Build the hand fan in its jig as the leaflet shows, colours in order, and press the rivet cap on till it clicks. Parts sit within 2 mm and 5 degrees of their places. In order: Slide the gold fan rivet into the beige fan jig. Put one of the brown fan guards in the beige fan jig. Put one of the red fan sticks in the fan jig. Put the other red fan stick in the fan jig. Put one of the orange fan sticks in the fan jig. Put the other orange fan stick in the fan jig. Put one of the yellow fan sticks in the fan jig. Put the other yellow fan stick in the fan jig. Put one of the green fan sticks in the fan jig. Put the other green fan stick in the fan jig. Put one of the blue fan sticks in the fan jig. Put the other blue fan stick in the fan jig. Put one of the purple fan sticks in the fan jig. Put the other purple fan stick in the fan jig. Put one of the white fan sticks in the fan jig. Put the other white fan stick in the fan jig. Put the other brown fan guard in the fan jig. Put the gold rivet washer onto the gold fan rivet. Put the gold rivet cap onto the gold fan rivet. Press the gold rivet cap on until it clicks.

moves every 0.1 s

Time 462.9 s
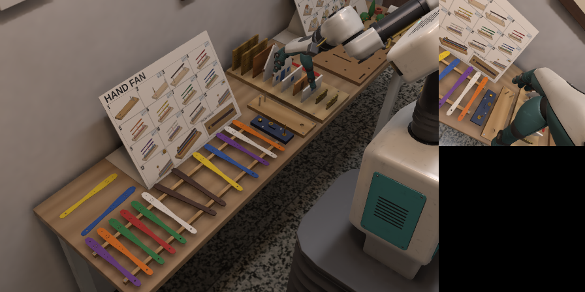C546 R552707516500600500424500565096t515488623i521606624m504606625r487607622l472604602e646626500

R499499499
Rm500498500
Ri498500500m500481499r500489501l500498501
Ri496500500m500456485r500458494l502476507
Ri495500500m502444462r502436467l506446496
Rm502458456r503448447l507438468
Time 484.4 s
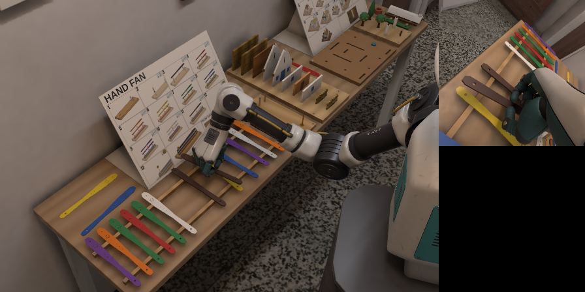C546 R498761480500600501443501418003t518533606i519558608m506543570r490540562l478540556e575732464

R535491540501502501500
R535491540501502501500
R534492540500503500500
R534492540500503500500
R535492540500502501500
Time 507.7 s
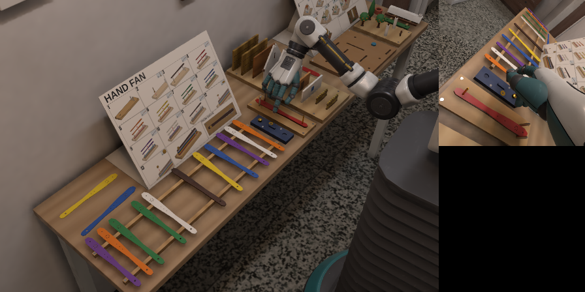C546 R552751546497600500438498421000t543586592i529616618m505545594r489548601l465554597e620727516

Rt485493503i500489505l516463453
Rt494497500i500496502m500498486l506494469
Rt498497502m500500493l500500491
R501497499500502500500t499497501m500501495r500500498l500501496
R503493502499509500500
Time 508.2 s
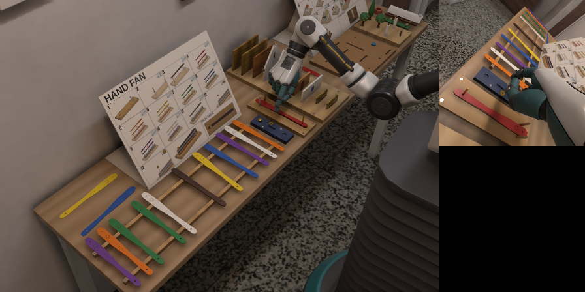C546 R552751546497600500436498423000t533579595i529610621m505540564r490538559l478537556e621727515

R506490506499517501500
R513491514499522501500l500500499
R521494522499523501500
R528497531499522502500
R532498537499522502500
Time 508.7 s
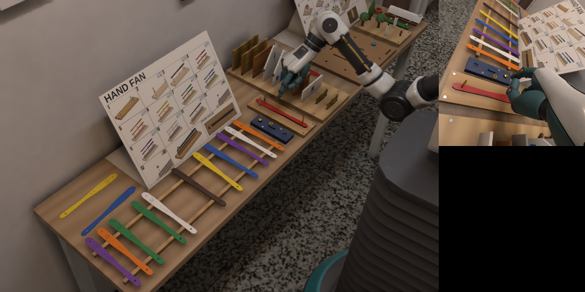C546 R562748558494600500412495453000t533578595i529610621m505540564r490538558l478538555e633733520

R535499540499522502500
R535499539499522502500
R535499538499522502500
R534498539499522502500
R534498539500522501500
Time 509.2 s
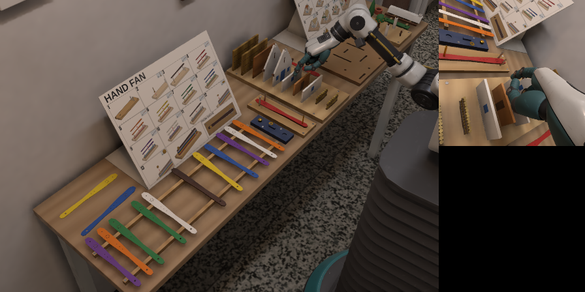C546 R580748579491600500401491491000t533578595i529610621m505540564r490538558l478538555e660733533

R534498540500523501500
R532499541500523502500
R526499541500522502500
R507499542501522502500
R487502541501522502500
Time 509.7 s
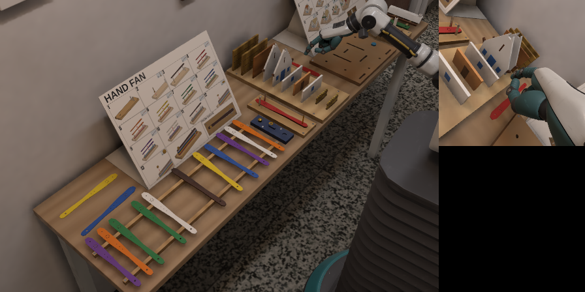C546 R591748601488599504406487531000t533578595i529610621m505540564r490538558l478538555e677727541

R475515532501522502500
R476529521502522501500
R485535509502523501500
R494534501502523501500
R499526497502522501500
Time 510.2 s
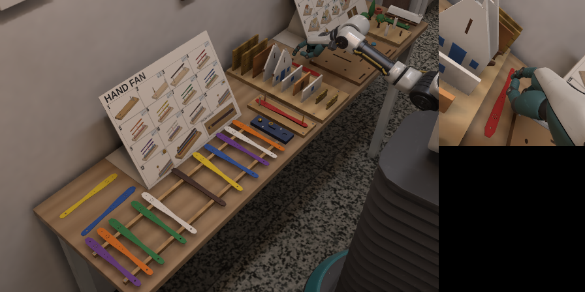C546 R583764610488599510426485566000t533578595i529610621m505540564r490538558l478538555e659734532

R500519496502521501500
R499508497502513501500
hold
hold
hold
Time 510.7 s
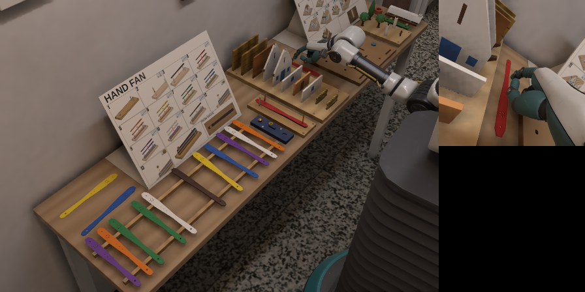C546 R583767610489598514438483576000t533578595i529610621m505540564r490538558l478538555e656737526

R499506499500500500500
R499514500
R499514500
R500509499500500500500
R500505499
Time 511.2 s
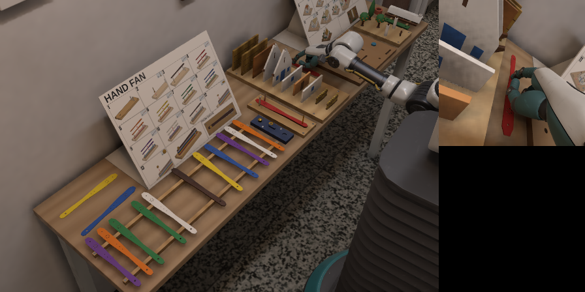C546 R583773610489599513438483576000t533578595i529610621m505540564r490538558l478538555e655738525

R501503498
R503501496
R506501494
R509500491i500497501
R513499488
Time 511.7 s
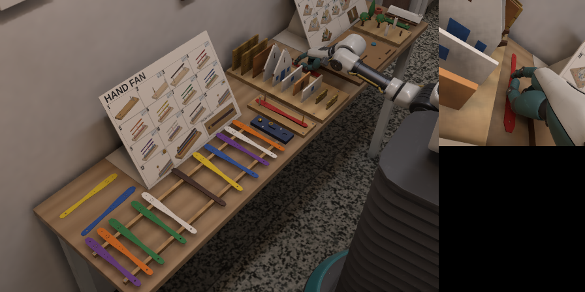C546 R585774608488598514438482576000t533578595i529612620m505540564r490538558l478538555e658739523

R519499483i499496502
R524500479i499496502
R528500476i499495502
R529500474
R529500474
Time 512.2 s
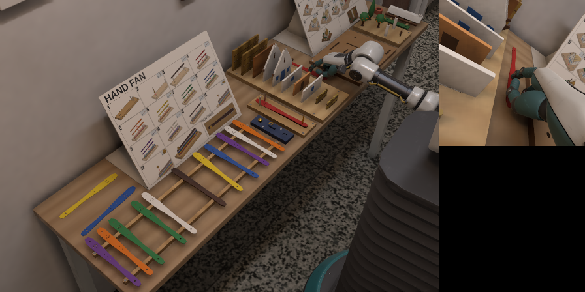C546 R598774597488598514438482576000t533578595i529611621m505540564r490538558l478538555e674742517

R529500474
R529500474i500495501
R529500474
R529500474
R529500475i500496502
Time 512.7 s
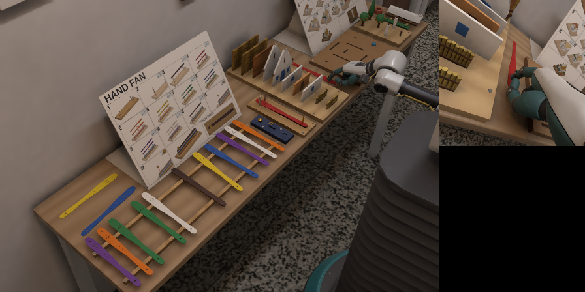C546 R613774584488598514438482576000t533578595i529609621m505540564r490538558l478538555e695740510

R528500475i499496502
R527500475
R523501479i499497501
R518501484i500498501
R511500489
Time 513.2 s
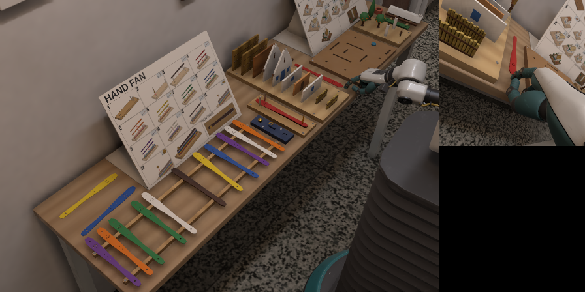C546 R625774574488598514438482576000t533578595i529609622m505540564r490538558l478538555e713732506

R507499492
R503495496i500498500
R501489498i500499500
R499480500
R499473500i500502499
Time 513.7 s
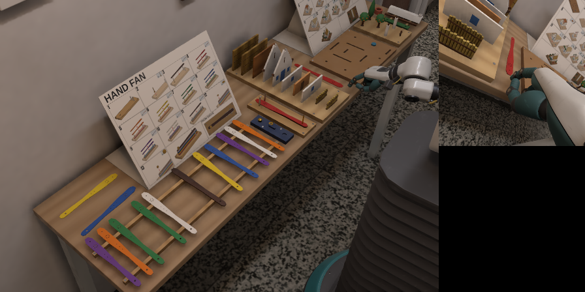C546 R626768573489598513438482576000t533578595i529608622m505540564r490538558l478538555e718728509

R499471500i500502499
R499475499
R498485499
Ri500501500
hold
hold
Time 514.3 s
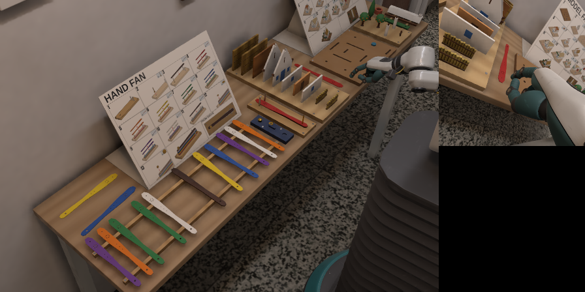C546 R626760573489599513438483576000t533578595i529610621m505540564r490538558l478538555e723719519

hold
hold
hold
R498499500
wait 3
R494501504
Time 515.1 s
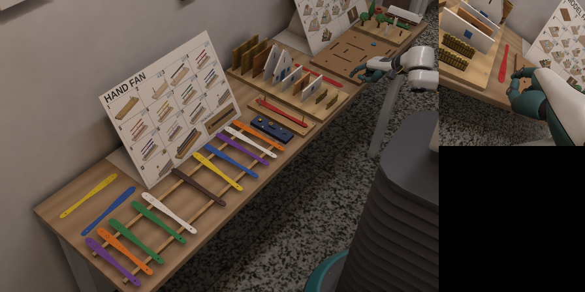C546 R626760573489598513438483576000t533578595i529610621m505540564r490538558l478538555e722719519

R488502509
R481504514
R476505519
R469507524
R464507529
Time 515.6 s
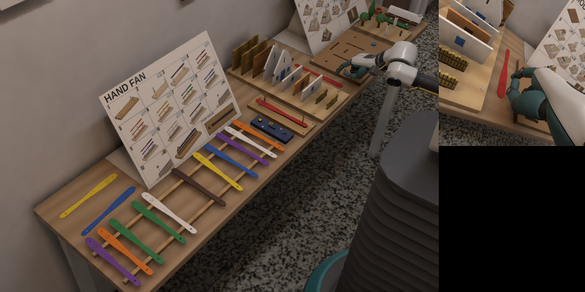C546 R614764583489599513438483576000t533578595i529610621m505540564r490538558l478538555e704734515

R462508530
R462508531
R462508531
R464507531
R467506528
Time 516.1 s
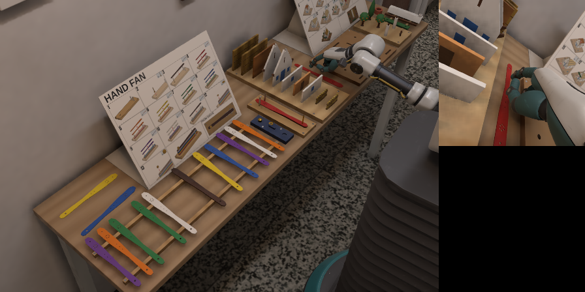C546 R595769600489599512437483576000t533578595i529610621m505540564r490538558l478538555e674741519

R471505524
R479504517
R487502512
R494503505
R498505501
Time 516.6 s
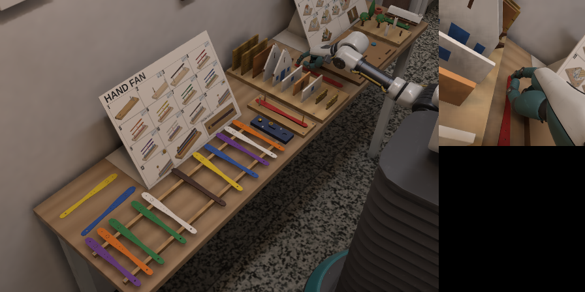C546 R586772607489599513438483576000t533578595i529610621m505540564r490538558l478538555e660739523

R501506499
R501504499
R501503499
R501502498
R503502496
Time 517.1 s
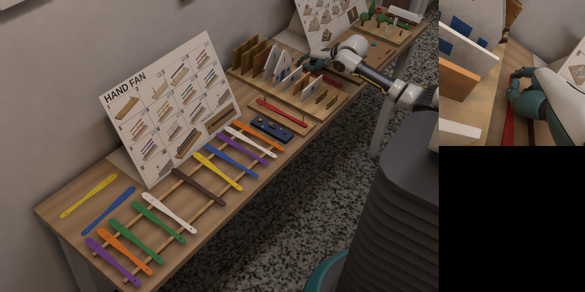C546 R587774607488598514438482576000t533578595i529612621m505540564r490538558l478538555e660740523

R505501494i500498501
R508500492
R512500490i500495502
R515500487
R517500485i499494502
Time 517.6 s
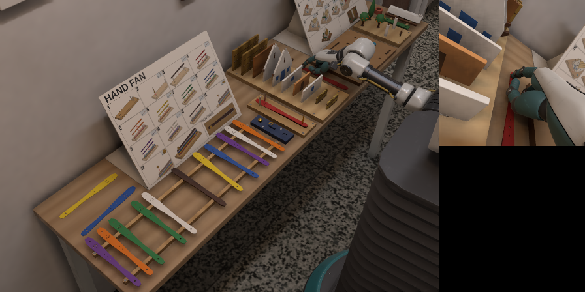C546 R592774602488598514438482576000t533578595i529612620m505540564r490538558l478538555e666741520

R517500484
R517500484i499494502
R517500485
R517500485
R517501484
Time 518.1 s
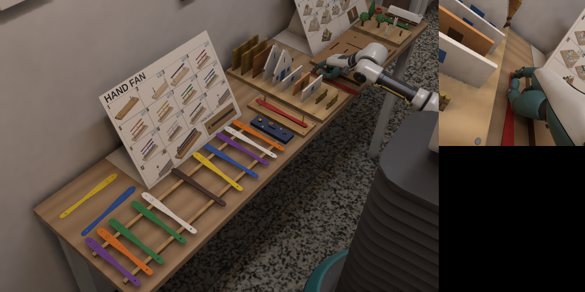C546 R600774595488598514438482576000t533578595i529611621m505540564r490538558l478538555e677742516

R517501484i499494502
R517500485
R517500485
R517501485
R516501485i500495502
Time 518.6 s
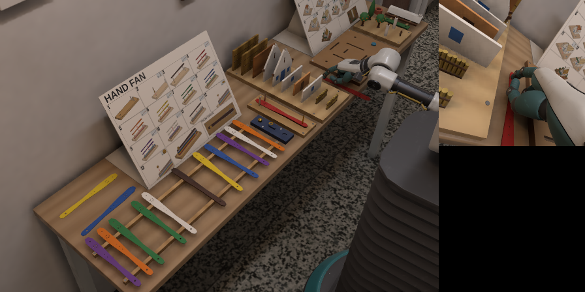C546 R608774588488598514438482576000t533578595i529610621m505540564r490538558l478538555e689741512

R513501488
R509501491
R505501495
Ri499495502
hold
Ri499495502
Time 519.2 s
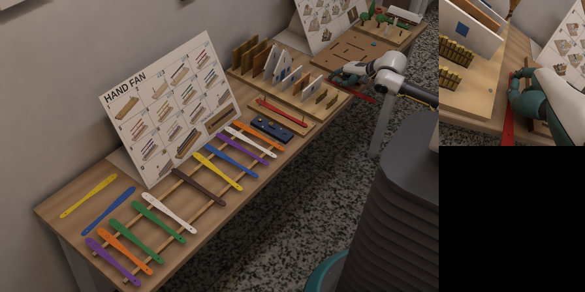C546 R612774585488598514438481576000t533578595i529609622m505540564r490538558l478538555e695740510

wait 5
Ri500496502
hold
Ri500496501
Ri499495501
hold
R500499499i499497501
R500495499
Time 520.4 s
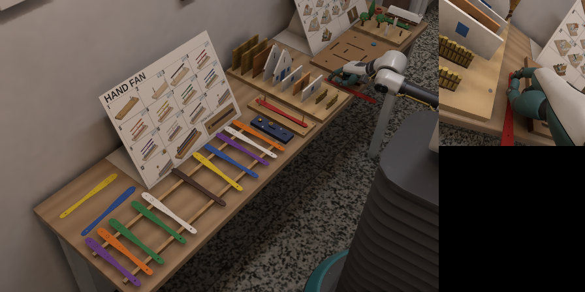C546 R612773585488598514438482576000t533578595i529609622m505540564r490538558l478538555e695740510

R500489499
R500480499
R499473499i500502499
R499469499i501503499
R499474499
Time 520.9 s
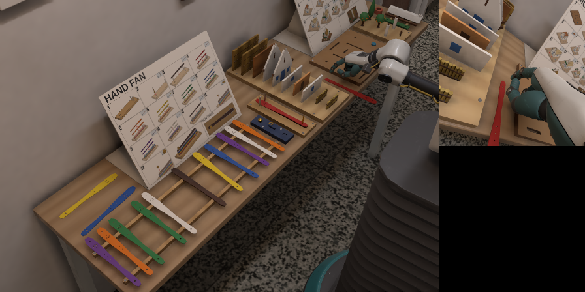C546 R612762585489598513438483576000t533578595i529609622m505540564r490538558l478538555e697737515

R500485500
hold
R499499499
hold
hold
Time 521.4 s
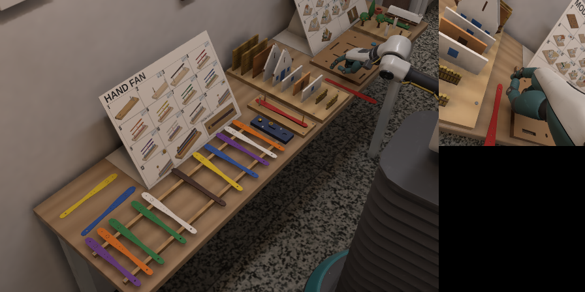C546 R612760585489599513438483576000t533578595i529610622m505540564r490538558l478538555e697736517

Rt500498501i499500500
Rt499486514i496499501m500501501r500500501
Rt495462528i491498502m501501505r500500502
Rt489427529i491497502m501502507r500500503l501500502
Rt487430517i492496501m501503509r500502506l501501504
Rt487446502i494497501r500502506
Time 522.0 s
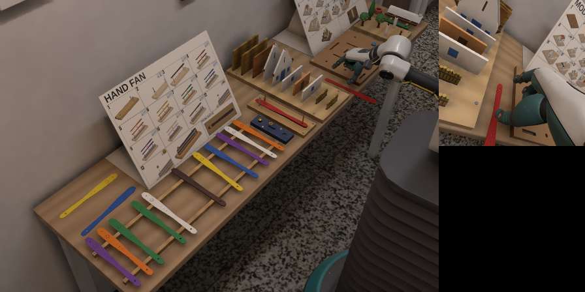C546 R612760585489599513438483576044t524516628i519607624m506542571r490538562l479538557e697736517

Rt491472495
Rr500501502l500501502
hold
hold
hold
hold
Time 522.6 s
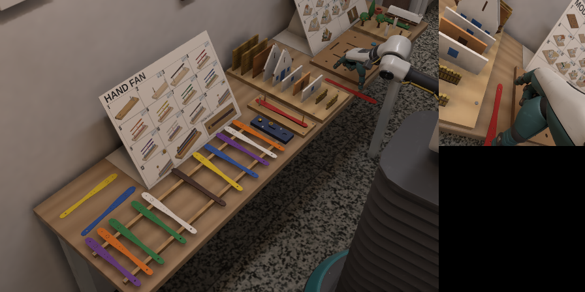C546 R612760585489599513438483576072t515488623i515606624m506544574r490540566l479539560e697736517

R500498499500501500500t501502501i500497501
R500496498499508499500t501516501i500483500
R501494497498515499500t501518498
R501493496498519499500t500515497i500487495
R503494495498519498500t500510491i501487483
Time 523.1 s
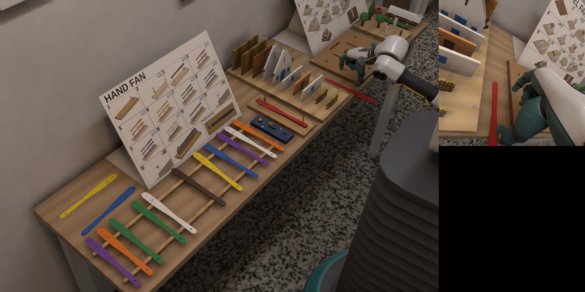C546 R613759584493599512455486588044t516506621i515587622m506544574r490540566l479539560e690741513

R505495493498519498500t500511485i501489484
R507496492498519499500t501511487i501490489
R508498490498519499500t501511491i501491497
R510500488498519499500t501510497i501495500
R511502487498519499500t500505499i500495500
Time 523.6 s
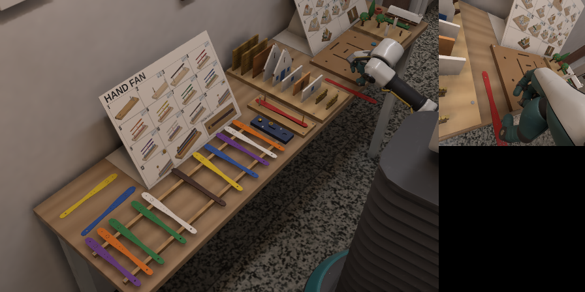C546 R617758579498599510488490599020t517523607i517571608m506544574r490540566l479539560e677746503

R511504488498519499500i500496500
R508510491497519499500i500497500
R505514494497519500500
R504516495498519500500i500499500
R503515496498519500500t500501499i500498499m500500498r500500498l500500498
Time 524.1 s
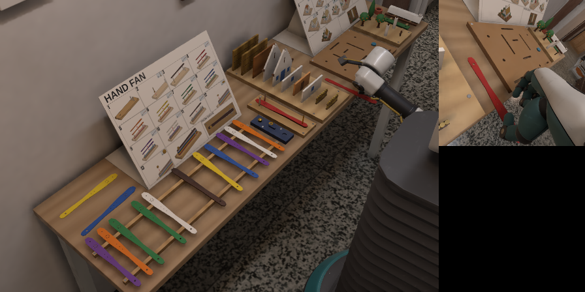C546 R621765575501600506522494597018t517523607i517568608m506544574r490540566l479539560e669747496

R502513497497519500500t501503500i500499500m500500501r499500500l501500500
R501511498498519500500t500502499i500498499m500500499r500500499l500500499
R501510499498519501500t501502500i500501500m500500501r500500501l500500501
R500507499498519501500t500501500
R500505499498519501500
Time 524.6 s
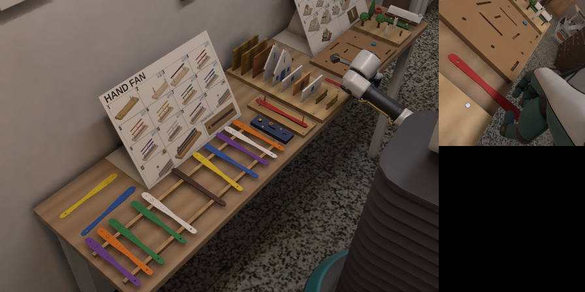C546 R622771575501600501554499584014t517526606i517567607m506543574r490540566l478539560e662747498

R500504499498518501500
R500502499499511501500
hold
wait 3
R500498499
R501498499
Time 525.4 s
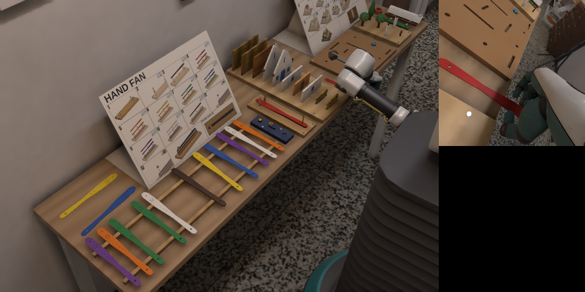C546 R622772575499600500565501576014t517526606i517568607m506543574r490540566l478539560e659746500

hold
hold
hold
R500503499500501500500
R500507500
R500506500499501500500
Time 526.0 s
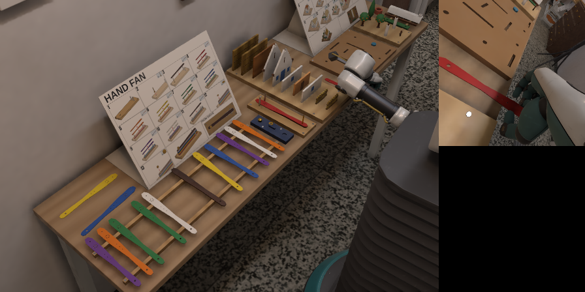C546 R622774575499600500565501576014t517526606i517568607m506543574r490540566l478539560e659746500

hold
hold
hold
Rt500505500i500495500
hold
hold
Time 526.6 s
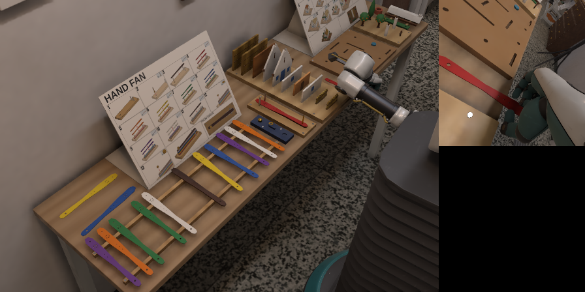C546 R622774575499600499566501575010t517529606i518564608m506543574r490540566l478539560e659746500

Ri500495500
Rt500501500
Rt500498500i500499500
Rt500499499m500500499r500500498l501500499
Ri500500499m500500497l501500498
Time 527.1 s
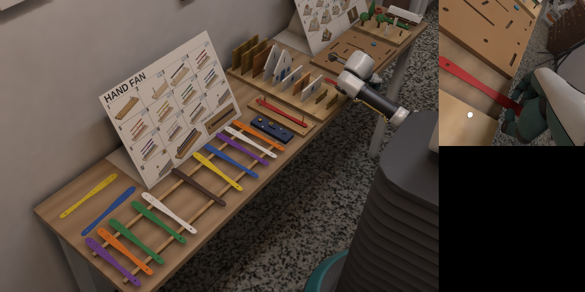C546 R622774575499600499566501575008t517530606i518562608m506543574r490540566l479539560e659746500

Rt500502499i500497499r500500497l500500497
Rm500500497r500501498
Rt500501500i500499500m500500503r500500502l500500502
Rm500500502r500500501l500500501
R500497499m500500501
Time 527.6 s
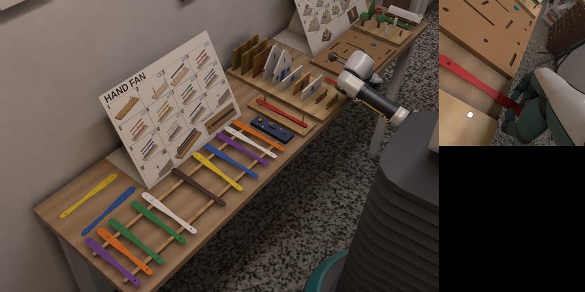C546 R622774575499600499566501575007t517530606i518562608m506543573r490540565l479539559e659746500

R500493499t500501500i500497499m500500498r500501498l500500498
R500487499m500500497
R500483499
R499481499
R499484499
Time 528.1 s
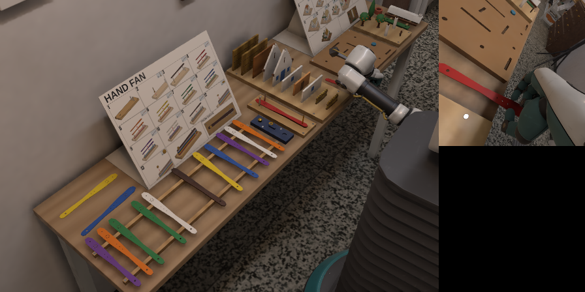C546 R622768575499600499566501575007t517530607i518561608m507543570r490541563l478539557e658746501

R499483499
R499480498
R497474498500495500500
R494468498500485499500
R489468496500476499500
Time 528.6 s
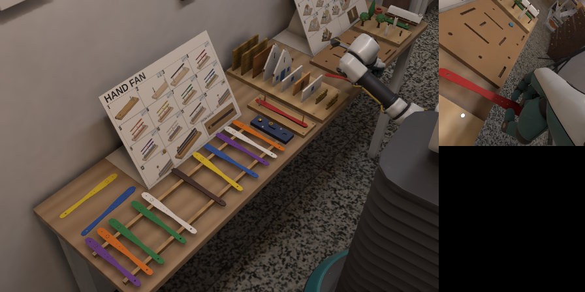C546 R621757575500600499559501581007t517530607i518561608m507543570r490541563l478539557e655745503

R481472493500470499500
R473480491500467499500
R468489490500466499500
R466496489500465500500
R469498490500469500500t500502499r500500499l501501499
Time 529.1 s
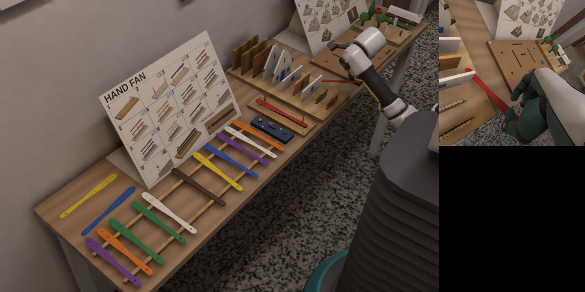C546 R607749571502600499504501600006t517531606i518560608m507543570r490541563l478539557e648745497

R481499493501481500500t500502499i500498499
Rt500505500i500496500m500500504r500499503l500500503
R500499499500499500500
Rt500504501i500496501l500499503
R500498499t500503500i500496500
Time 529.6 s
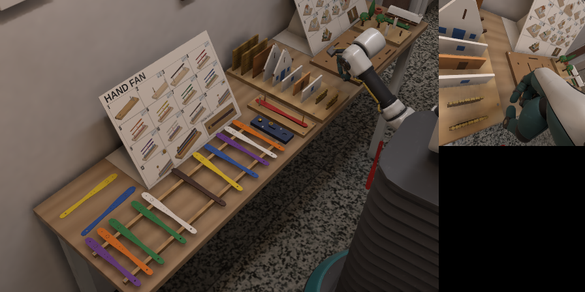C546 R602749569503600500487501599000t517536606i519556608m507543574r490540566l478539559e647745495

Ri501495500
Rt500502500
Rt500504500
Rt500504500i500499500
Rt500505500
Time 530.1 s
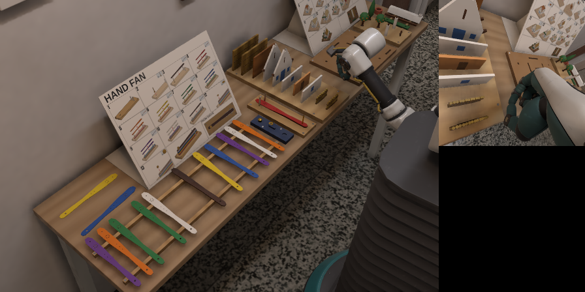C546 R602749569503600500487501599000t517539607i519552608m507543574r490540566l479539560e647745495

Rt500501498i500498498r500500499l500500499
Rt500501498m500500498r500501498l500500498 B499500501
Rm500500497 B500500500
Rr500501498l500501498
Rm500500498r500500498
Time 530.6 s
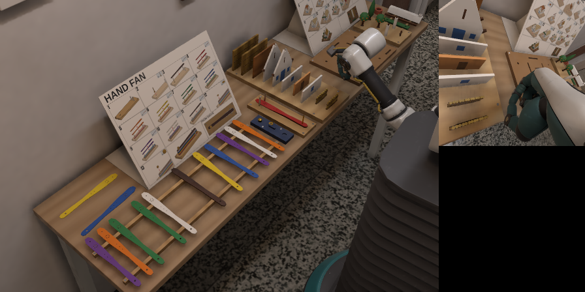C546 R602749569503600500487501599000t517540606i519551607m507543571r490541563l478539557e647745495

hold
Rl501500499
hold
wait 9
R509500498t500499500i500501500
R519503496500499500500t499491504i498512503m500500501r499500501l500500501
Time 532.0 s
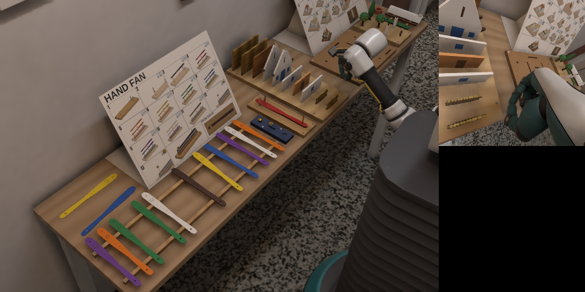C546 R604749569503600500487501599000t517539606i519552608m507543570r491541562l479540556e648745495

R530506494t498480504i496524503m500500502r499500502l500500502
R539507494500498501500t498477503i496526502r500499503
R547509493t499483501m499500502r500500502l500500502
R550510492500499500500t500490500m499500502r500500502
R549511492500499500500t500496499
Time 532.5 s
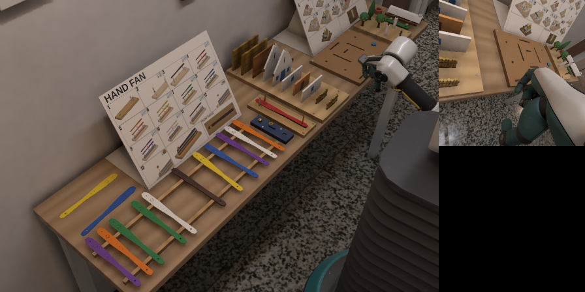C546 R627755566502600500484501599033t515514610i515580610m506543573r490540566l479540559e679746498

R546512493501499500500m500500501l500499501
R542516494500499500500
R538520495500499500500
R536526496500499500500
R534533497500498500500
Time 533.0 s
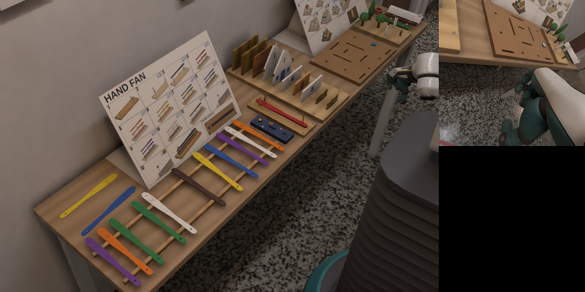C546 R649766564502600500482500598034t515513609i515580610m506543574r490540566l478539560e726719511

R531539498
R528543500500499500500
R525546500500499500500
R522547500
R520548499500499501500
